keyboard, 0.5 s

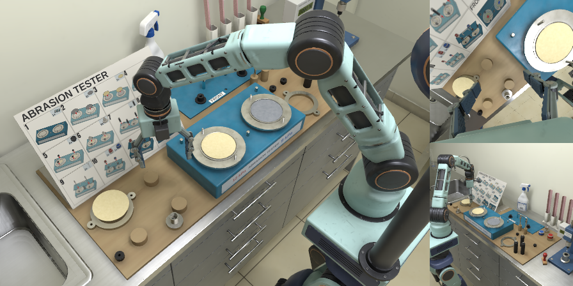R -121 851 666, 2 100 -1, 97 -1 24, 112. Base. Camera 1002, 1 76 65, 100 -1 0

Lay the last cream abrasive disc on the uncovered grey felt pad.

> a102 f29 s49
